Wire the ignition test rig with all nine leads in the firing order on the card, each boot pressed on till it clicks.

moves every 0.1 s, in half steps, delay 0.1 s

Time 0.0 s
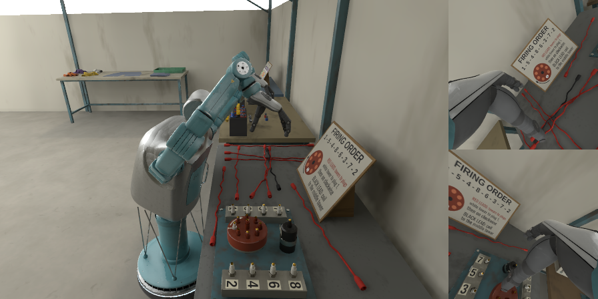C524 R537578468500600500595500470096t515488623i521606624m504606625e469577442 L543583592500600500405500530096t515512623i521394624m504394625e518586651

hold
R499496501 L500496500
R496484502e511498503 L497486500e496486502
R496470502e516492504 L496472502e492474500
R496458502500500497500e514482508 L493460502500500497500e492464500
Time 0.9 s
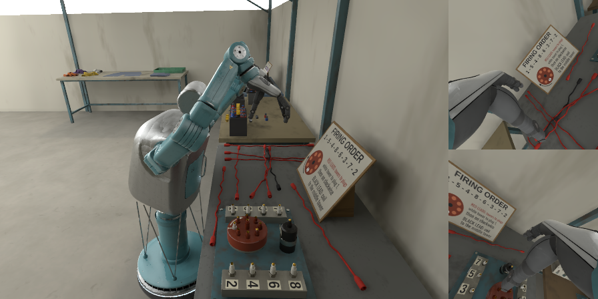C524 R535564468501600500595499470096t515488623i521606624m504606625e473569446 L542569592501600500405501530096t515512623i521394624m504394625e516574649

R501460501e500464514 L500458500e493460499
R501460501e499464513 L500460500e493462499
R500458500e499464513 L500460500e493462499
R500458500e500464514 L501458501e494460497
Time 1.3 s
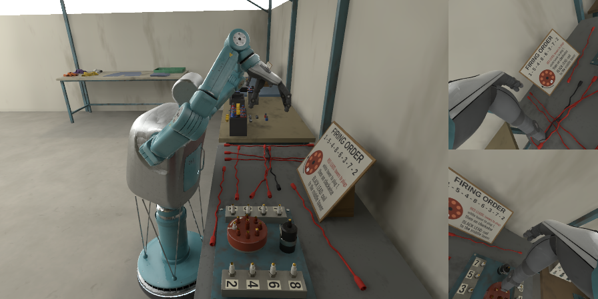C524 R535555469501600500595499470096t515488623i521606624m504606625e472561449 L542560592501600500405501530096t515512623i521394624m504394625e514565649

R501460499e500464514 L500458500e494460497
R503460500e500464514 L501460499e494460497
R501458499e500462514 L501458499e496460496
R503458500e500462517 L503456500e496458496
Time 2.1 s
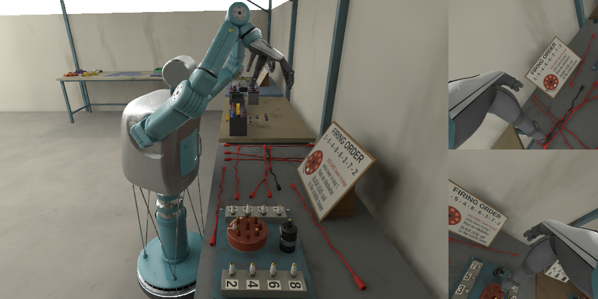C524 R536538468501600500595499470096t515488623i521606624m504606625e473546455 L543543592500600500405501530096t515512623i521394624m504394625e512549647

R504490498 L504488498e499484504
R503498500501500501500
L503502500501500501500
R500498500500500500500 L500498500
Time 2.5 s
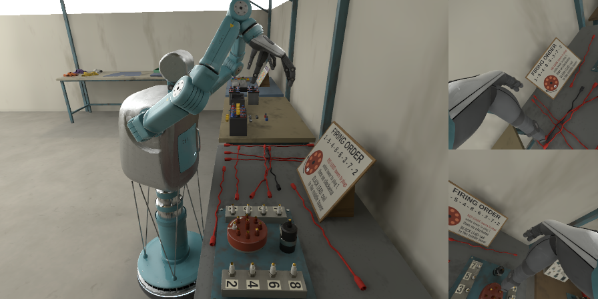C524 R537537468500600501595500470096t515488623i521606624m504606625e473544455 L544542592500600500405500530096t515512623i521394624m504394625e512547648

hold
R497498500
B500498501
B500492504
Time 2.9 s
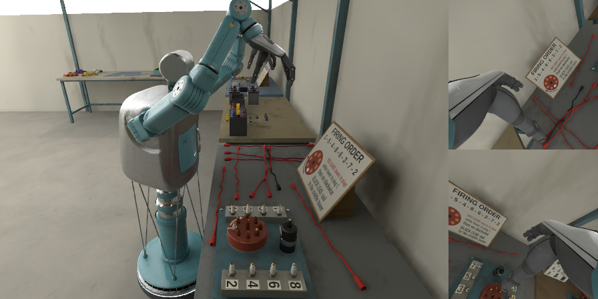C524 R537536468500600500595500470096t515488623i521606624m504606625e473544455 L543542592500600500405500530096t515512623i521394624m504394625e512546647

B500483508
L498498496 B500474512
R498500496 B500466515
B501459519
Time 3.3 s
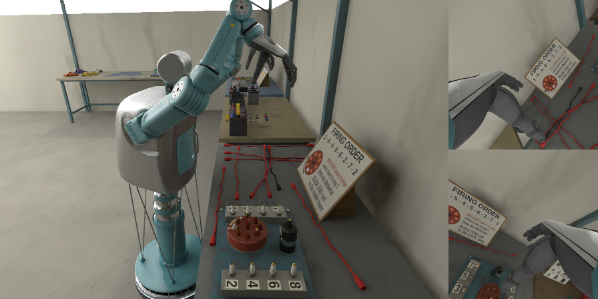C524 R537536462500600500596500473096t515488623i521606624m504606625e474544447 L539542586500600500404500527096t515512623i521394624m504394625e506546640

B501453522
B501447525
B502441528
B502437530
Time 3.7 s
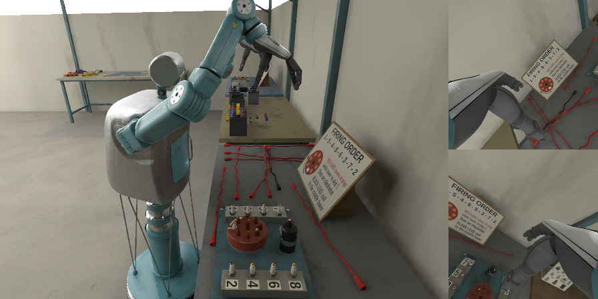C524 R538536449500600500598500480096t515488623i521606624m504606625e476544429 L531542573500600500402500519096t515512623i521394624m504394625e493546624

B502434531
B502432532
B502430533
B502430533
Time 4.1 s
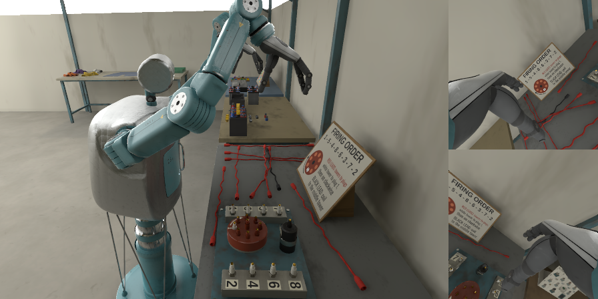C524 R540536432500600500599500490096t515488623i521606624m504606625e480544407 L521542554500600500400500510096t515512623i521394624m504394625e479546602

B502431532
B502432532
B502435531
B502439529
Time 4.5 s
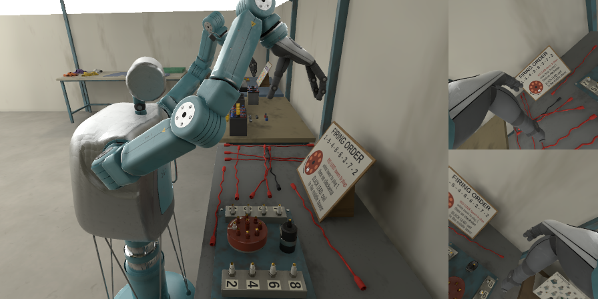C524 R544536415500600500600500500096t515488623i521606624m504606625e487544384 L513542535500600500400500500096t515512623i521394624m504394625e467546579

B501444526
B501449524
B501456521
B501463518
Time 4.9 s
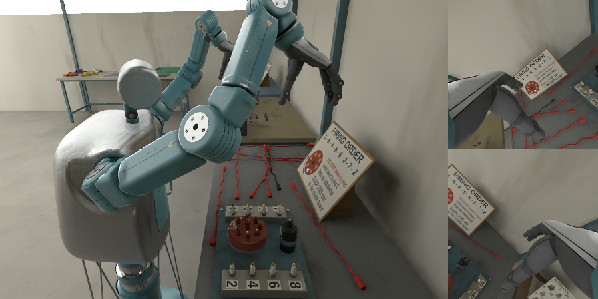C524 R548536403500600500600500507096t515488623i521606624m504606625e494544368 L509541520500600500400500493096t515512623i521394624m504394625e459546561

B500470514
B500478510
B500487506
B500495503
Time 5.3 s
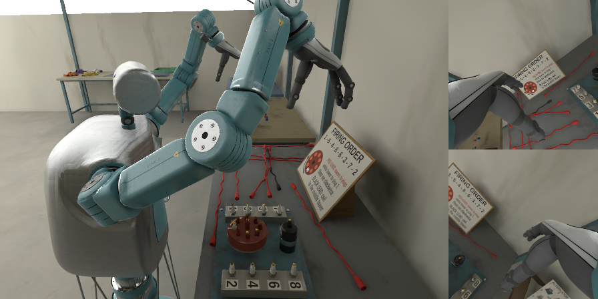C524 R551536397500600500599500510096t515488623i521606624m504606625e497544361 L507541513500600500401500489096t515512623i521394624m504394625e456546552

hold
hold
hold
hold
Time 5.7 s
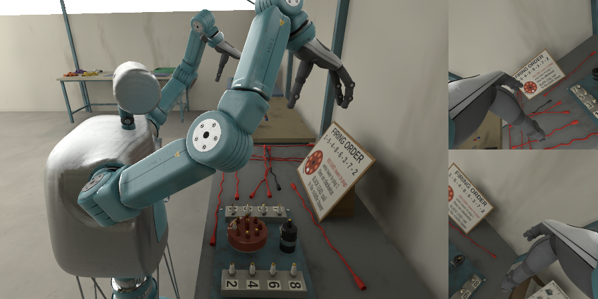C524 R551536398500600500599500510096t515488623i521606624m504606625e498544361 L507542514500600500401500489096t515512623i521394624m504394625e456546552

hold
hold
R518512498t500502501i500498501m500497500 L528512505503500500500t500498501i500502501m500503500e499498499
R538526495t500508501i500492501m500492500e500504494 L560524510504500501500t500492501i500508501m500508500e500494497
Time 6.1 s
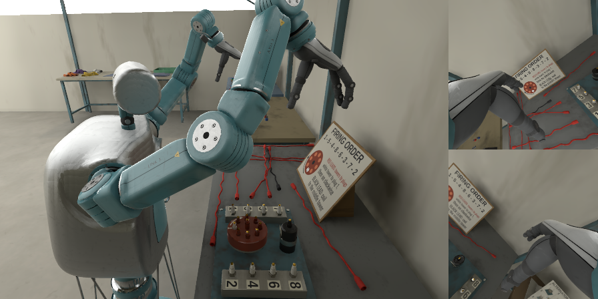C524 R552537398500600500599500510096t515488623i521605624m504606625e498545361 L509542514500600501401500489096t515512623i521395624m504394625e456546552

R552542494497500500500t500511501i500489501m500488500e501506487 L580538515504498501500t500489501i500511501m500512500e507500496
R555550491t500512500i500488500m500488500e505514486 L584550516506498500500t500488500i500513500m500512500e518510495
R554562493499498499500t500512500i500489500m500488500 L584560516507498498500t500488500i500511500m500512500
R554570493t500512500i500489500m500488500 L585568517507498498500t500488500i500511500m500512500
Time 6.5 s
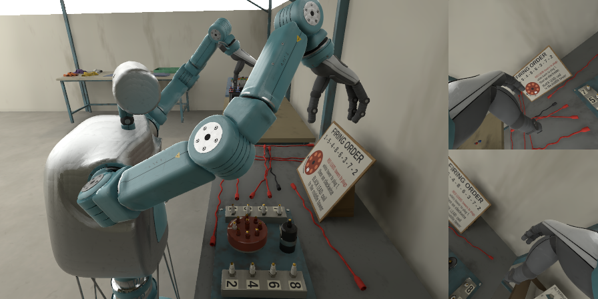C524 R563548396500600499599500511072t515503624i521590625m504591625e499548359 L526552517499600505401499488072t515497624i521411625m504409625e459548551

R554576493499498499500t500514500i500488500m500488500 L584574516507498498500t500486500i500512500m500512500
R551578493t500513500i500489500m500488500 L580578515507498501500t500487500i500511500m500512500
R548582493497500500500t500511500i500488500m500488500 L574580515507498501500t500489500i500512500m500512500
R547586494t500508500i500495500m500495500 L571582512507498498500t500492500i500505500m500505500
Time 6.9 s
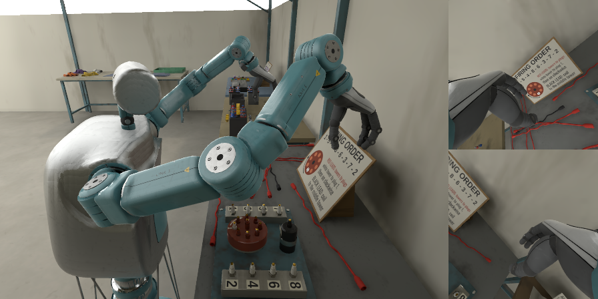C524 R574564395500600497599500512042t515518624i521575626m504575625e503558357 L543568521497599510401499487042t515482624i521425626m504425625e467554549

R545588496499498499500t500502500i500495500m500495500 L568586512507498498500t500498500i500505500m500505500
R544590495499498499500t500502500 L565588512506500500500t500498500
R539592493t500503499i500495499 L563590512506500500500t500497499i500504499
R538596495t500501500i500499500 L560592513507498498500t500499500i500501500
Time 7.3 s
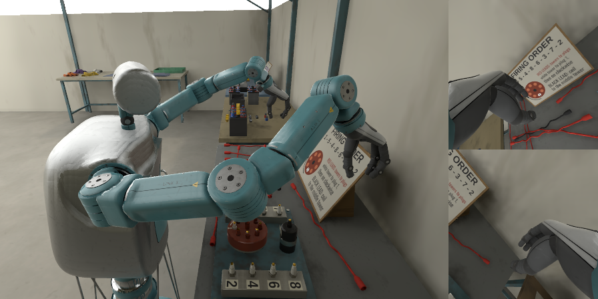C524 R583583394500600496599500512033t515523624i521570625m504571625e506568356 L557586524497599514401499486033t515477624i521430625m504429625e473562546

R537598496499498499500t500504499i500497499m500498499 L557594510507498498500t500499500
R535600495t500500501i500501500m500500499 L553596508506498500500
R532600495m500501500 L550596509506498500500e525536480
R531602496497500500500m500501501 L547598509506498500500e525536477
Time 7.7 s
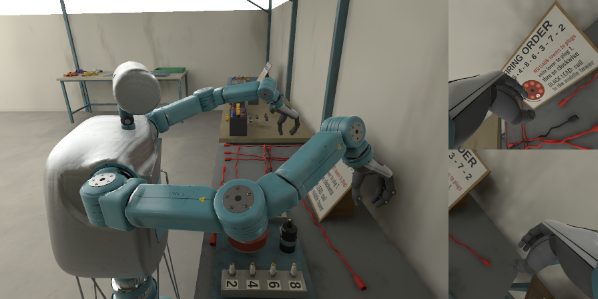C524 R590604392500600495599500513031t515524625i521569625m504570625e507579356 L568607526496598519401499484032t515477624i521430626m504430625e480571542

R527604498 L543600507507500498500e526540475
R524608498 L540602507507500498500
R523608497499498499500 L536604506506498500500
R518608498 L530604503506498500500
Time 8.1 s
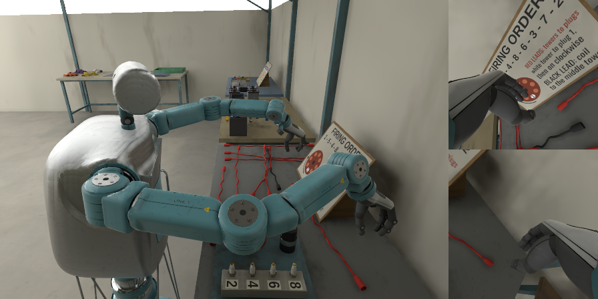C524 R596627392500600494599501514032t515523625i521570625m504571626e508589359 L577628528496597523401500483032t515477624i521430626m504430625e485580536

R516606498499500499500 L521602504506498500500
R511602500499500499500 L516598504506500500500
R506592500e498534514 L510588501
R501578499 L503574500e508532483
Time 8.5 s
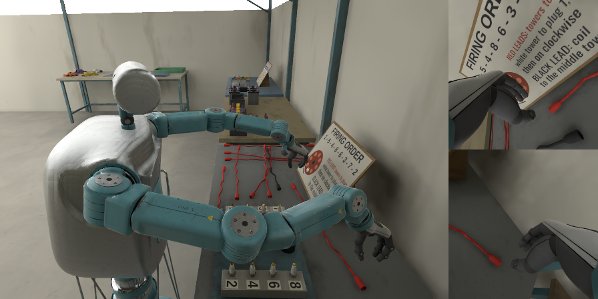C524 R598648392501600492599500514032t515523625i521570625m504571626e507598363 L580649528495596526401500483032t515477624i521430626m504430625e489591529

R500544500 L500544500
hold
R500500500
hold
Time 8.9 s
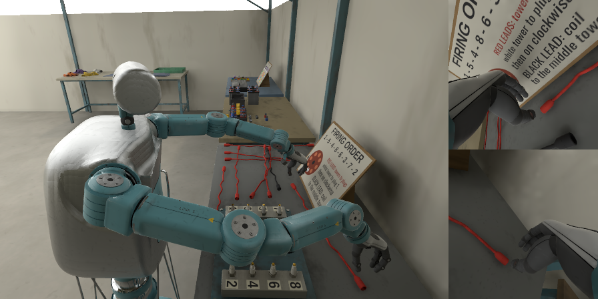C524 R598654392501600493599500514032t515523625i521570625m504571626e507600364 L580654528495596526401500483032t515477624i521430626m504430625e489593528

hold
Re497510503
Re496518507
Re496522510
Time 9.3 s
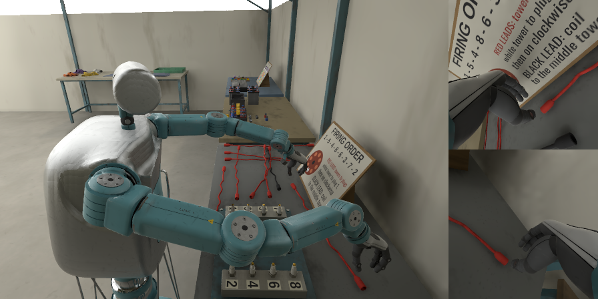C524 R598654392501600493599500514032t515523625i521570625m504571626e507602364 L580654528496596526401500483032t515477624i521430626m504430625e489593528

Re495522511
R500500500e496522513
Re495522514
Re495520517
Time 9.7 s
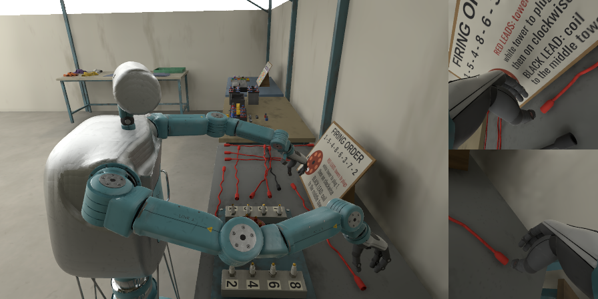C524 R598654392501600493599500514032t515523625i521570625m504571626e506607367 L580654528496596526401500483032t515477624i521430626m504430625e489593528

hold
hold
hold
hold
Le500512500
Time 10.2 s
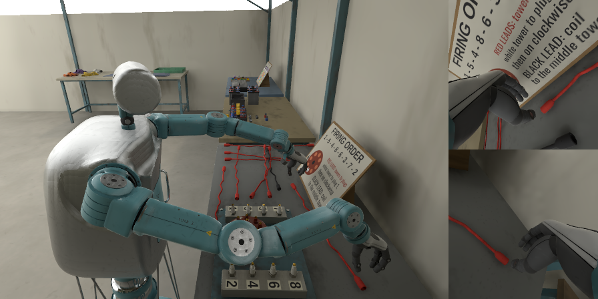C524 R598654392501600492599500514032t515523625i521570625m504571626e505608368 L580654528496596526401500483032t515477624i521430626m504430625e489593528

Le496526499
Le496532499
R500500500 Le496532496
Le497532494
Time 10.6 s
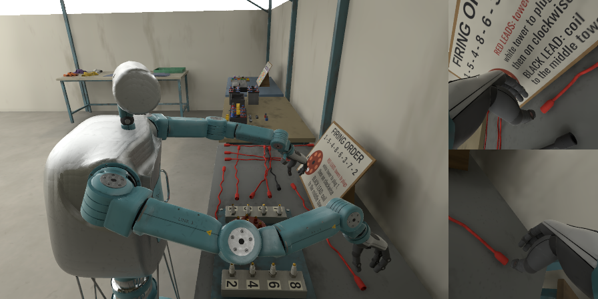C524 R598654392501600492599500514032t515523625i521570625m504571626e505608368 L580654528495596526401500483032t515477624i521430626m504430625e488599528

Le497530492
Le497530489
Le497530486
Le498530484
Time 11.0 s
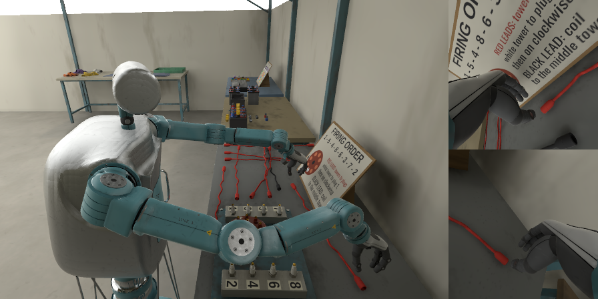C524 R598654392501600492599500514032t515523625i521570625m504571626e505608368 L581654528496596526401500483032t515477624i521430626m504430625e487605526

Le500528483
Le499526480
Le498522482
hold
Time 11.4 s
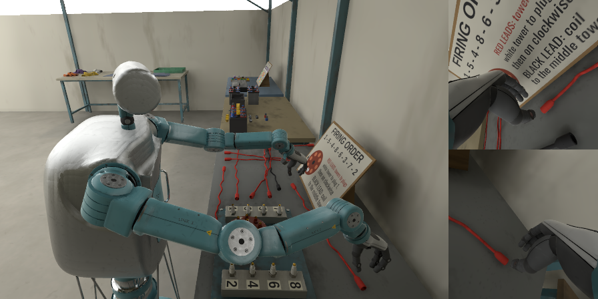C524 R598654392501600492599500514032t515523625i521570625m504571626e505608368 L580654528495596526401500483032t515477624i521430626m504430625e487610522

L500502500
hold
hold
hold
R499510504499500499500 L500510497
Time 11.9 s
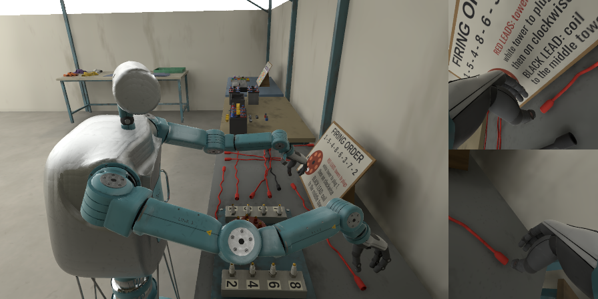C524 R598654392501600492599500514032t515523625i521570625m504571626e505608368 L580654528496596526401500483032t515477624i521430626m504430625e487611522

R496522510 L497522494500502500500
R495540514497500500500 L495540490500504500500
R493550516494502500500 L497550489500506500500
R495552514 L497552492
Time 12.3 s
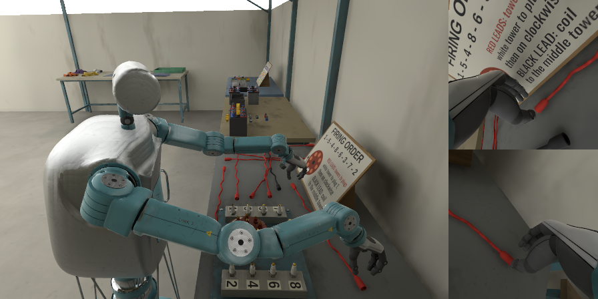C524 R597661394501600490599500514032t515523625i521570625m504571626e504611371 L580662527496596526401500486032t515477624i521430626m504430625e486614521

R499548507 L498548496
R500540503 L499538499
R500530500 L499530499
R500520500 L500520500
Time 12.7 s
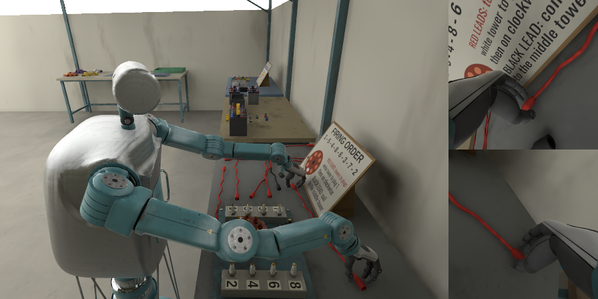C524 R597670395501599489599500513032t515523625i521570625m504571626e504612374 L580670526496596526401500486032t515477624i521430626m504430625e485616518

R500512500 L499512501
R500506500 L499508501499502501500
Li500499500
Rt500500499 Li501498500
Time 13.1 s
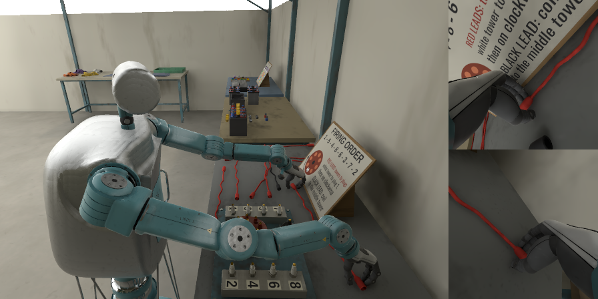C524 R597671395502599489599500514032t515523625i521570625m504571626e504612375 L580671526497597526401500487031t515477624i521431625m504430625e485616518

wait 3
R500504500 Li501498501
Li501497501
R500506500i500501501
hold
hold
R501506499
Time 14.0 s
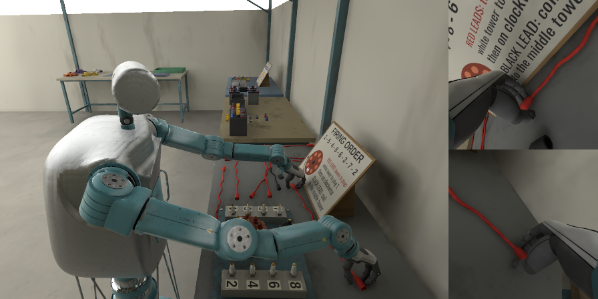C524 R597671395502599490599499514031t515524624i521569626m504571626e504613375 L580671526497596526401501487031t515477624i521430625m504430625e485616518

Ri501502500 Li501497501
hold
Rt500502500i500497500m500497499 Lt500498500i500501501m500503500
R500504500t500504500i500496500m500494499 L499504499t500495500i500504500m500505500
R500502500i500496500m500495500 Li500505500m500505500
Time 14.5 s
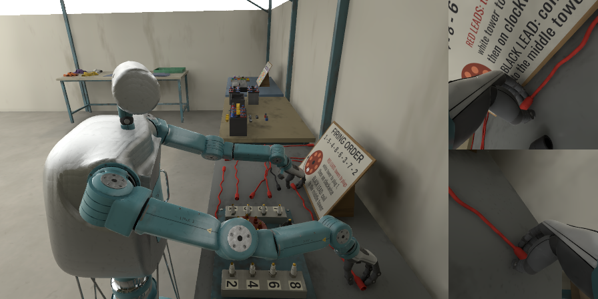C524 R597671395502599490599499514028t515525624i521568626m504568625e504612375 L580671526497596526401500487028t515475624i521431626m504432625e485616518

Rt500503501i500494500m500496501 L499502501t500496500i500507500m500505500
Rt500503501m500496501 Lt500496500m500505500
Rt500504500i500494500m500495500 L497504500t500496500i500508499m500505500
Rt500505500i500493500m500494500 Li500508499m500505500
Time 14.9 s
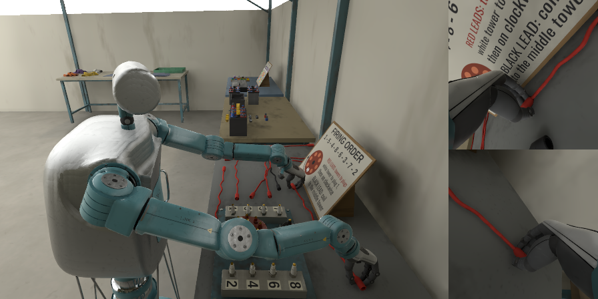C524 R597671395502599490599500514019t515529625i521564626m504562626e504612375 L580670526497597526401500487017t516470624i521437626m504438626e485616518

Rt500506500i500493500m500494500 Lt499496500i500507499m500505500
Rt500500499i500492499m500499499 Lt500496499i500503499m500501499
Rt500506498i500494498m500497498 Lt501487496i500507497m500503498
R497500500t501514495i499491496m500495497 L499500501t502480493i499512495m500505497
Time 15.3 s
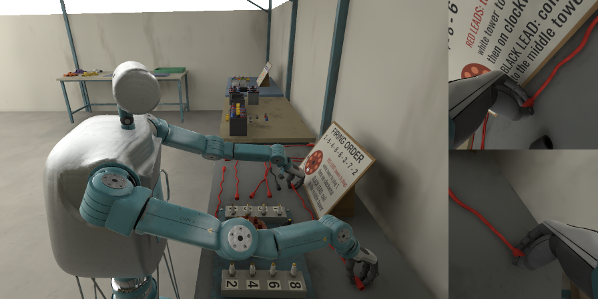C524 R597671395502599490599500514015t515529625i521559626m504560626e504612375 L580671526497596526401500487014t515469624i521439626m504440625e485616518

R497482500501500501500t502523493i499488495m500493497 L499482501t502480493i499514495m500506497
R499458501504498501500t502524492i499487495m500492497 L500458500496500499500t501483495i499513496
R500432506513496501500i499486495 L500432494486500498500t501487496i500511497m500505498
R499416510524496504500 L500416489474502498500
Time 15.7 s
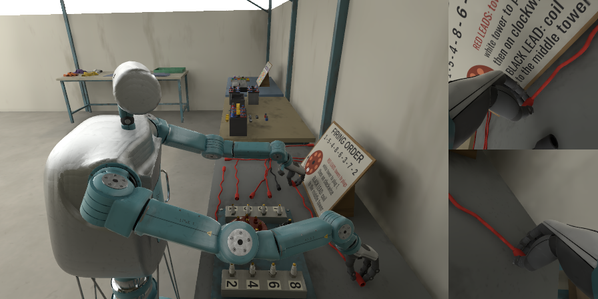C524 R597663396501600494599500515013t515531624i521559626m504559625e504612371 L579663525497598522401500487013t515468624i521440626m504441625e485615521

R498404514533494506500 L500402483467504497500t501485495i500511496
R493396516537492507500 L494396480463506495500t501486495i499510496
R488392516538492506500 L484394474462506497500t502484495i499511496m501505498
R479396513537492507500 L472396468462504497500t502481494i499512496m501506498
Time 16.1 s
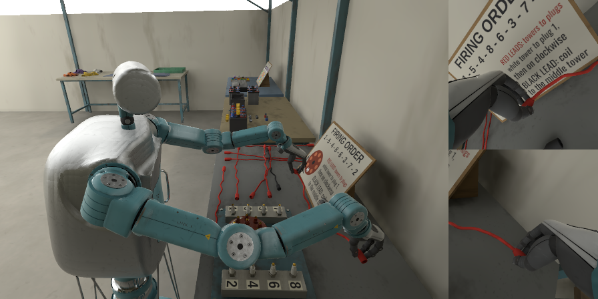C524 R595642400497598519598500519013t515531624i521559626m503559625e505607365 L578642520500600497400500491013t515468624i521440625m504441625e484611528

R472402512537492507500 L465400461462504497500t502479493i500514495m501507498
R466406509536492509500 L458406460463504498500e489494526
R461412510534492510500 L452412455463504501500m500507497e488498522
R456416508534494510500 L449416452463504501500t503480493e491502516
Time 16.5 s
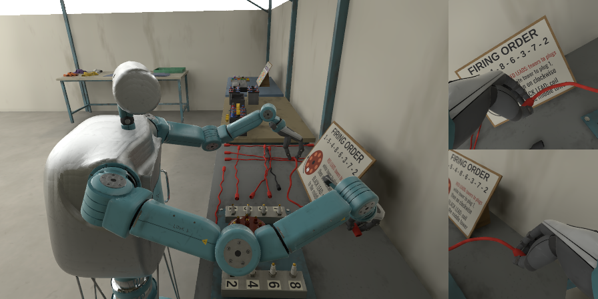C524 R588621403489590543597499525013t514531624i521558626m503559626e505605360 L570621511502596471400500494012t515468624i522441626m505440626e481610533

R452420510534494510500 L446420449465504500500
R449424510534492510500 L443424446465504500500
R447424513534492510500 L440426444463506501500
R444428513536492512500 L442428442463506501500
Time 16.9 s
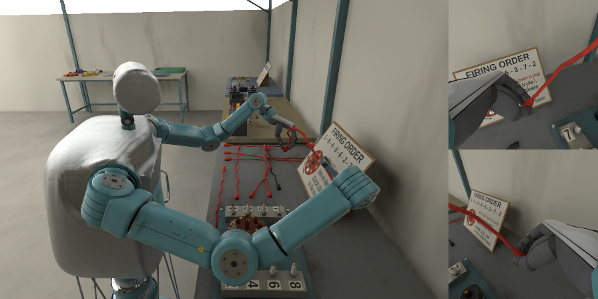C524 R577604406481576562596499530013t514531624i521558626m503559626e504607356 L558604499502585448400500497012t515468624i522441626m504440625e480612534

R442432514534492513500 L443432438462504500500
R441434516534492513500 L444434434460504501500
R441436521536492515500 L447436434462506502500
R441438524536492515500 L451438432462506502500
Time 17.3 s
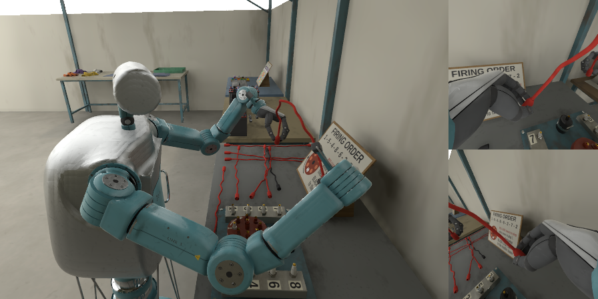C524 R564589410471555578594500534013t514531624i521558626m503559626e502611356 L546589485500568427400500500012t515468624i522441626m504440625e480616531

R444444527536490515500 L459444433460506501500t504483494i498512495m500506497
R447450533536490515500 L467450433460506501500t503485495i498510496m500506498
R456460538536492515500 L477460437462506502500t503486496m500505498
R463470539534492516500 L487470441462504502500
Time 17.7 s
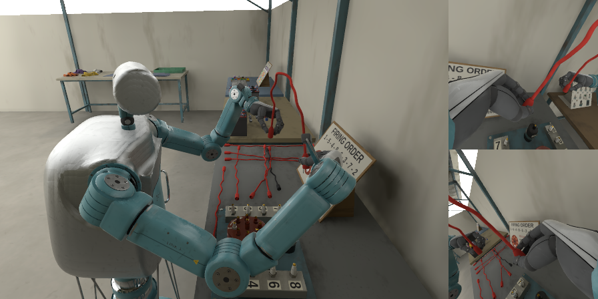C524 R553577417462531587592500540013t514531624i521558626m503559626e500617360 L538577470496545411400500504012t516468624i520440625m504441625e481620523

R471484539530492515500t504522492 L496484446466504501500i500510497e493530466
R480496536524494512500 L502496458472504501500e488526483
R489500523516496507500 L504502476483502500500e490516496
L501502493493500502500
